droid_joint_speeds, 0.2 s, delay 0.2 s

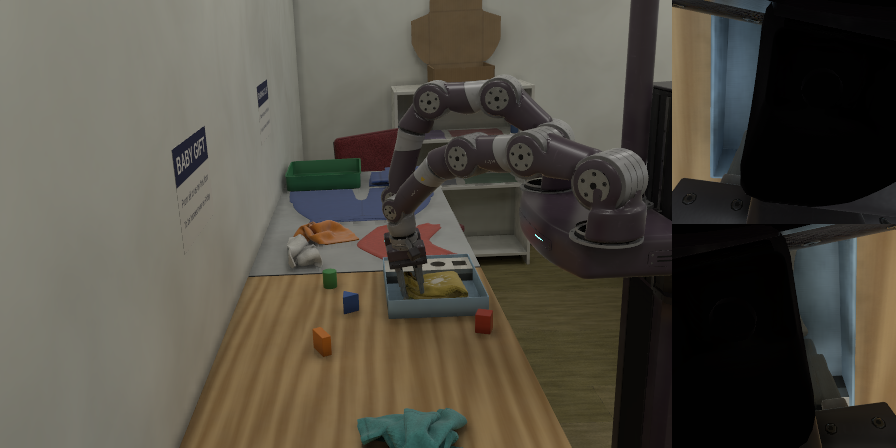R joints 23 46 35 83 -2 24 -111, 389 -333 52, -12 4 -99, 99 0 -13, 36. L joints -49 78 8 47 9 51 -48, 388 -228 54, -13 -4 -99, -99 1 13, 36. Torso joints 750. Base. Camera 527 1400 734, 3 -96 -29, -100 -1 -5

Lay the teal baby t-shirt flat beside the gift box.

[0.07, -0.40, 0.06, 0.31, 0.19, -0.10, -0.25, 0.58, -0.07, -0.50, 0.19, 0.45, -0.18, -0.26, 0.18, 0.59, 0.000, 0.000, 0.000, 0.00]
